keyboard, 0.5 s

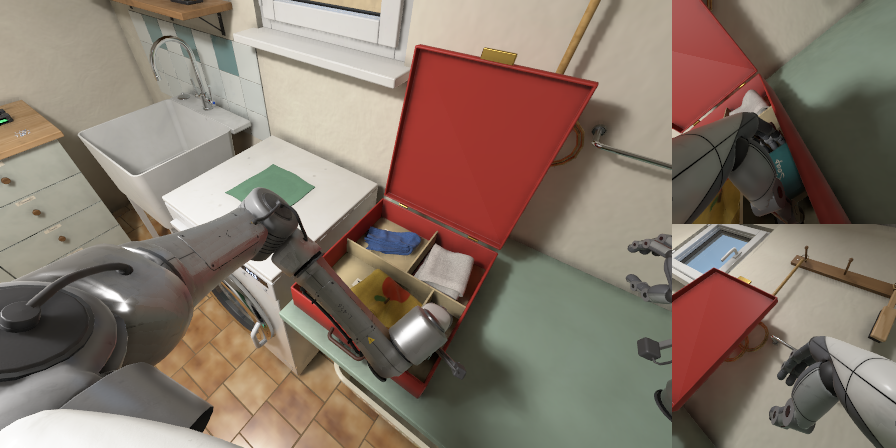R 557 466 344, 19 64 74, 16 -77 62, 39, tips 14 23 134, 25 78 135, 6 79 135, -11 79 131. L 224 731 316, 0 100 0, -62 0 -78, 91, tips 10 2 134, 25 -105 136, 7 -105 135, -11 -105 131. Base. Head 26 46. Camera 762, 0 72 69, 100 0 0

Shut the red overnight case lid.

R> a3 r13 w14 i1 j6 z13 thumb -1 -8 0 index 0 8 0 middle 0 8 0 ring 0 8 0 L> r19 x1
